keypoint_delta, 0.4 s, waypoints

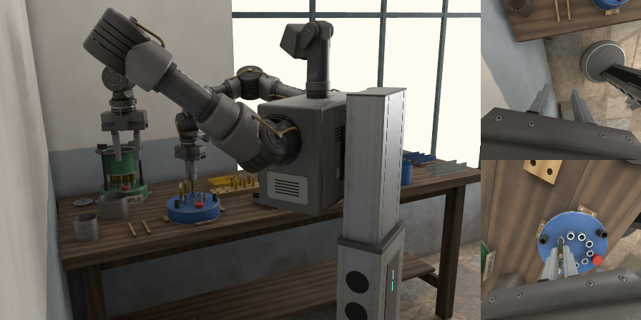R -196 448 1511, 0 100 0, 88 0 -48, 10. L -308 262 1096, 0 100 0, 100 0 2, 41. Base. Camera 582, -1 25 97, 100 3 0

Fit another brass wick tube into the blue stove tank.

R500509499508499496490499506 L500500500 B500500500
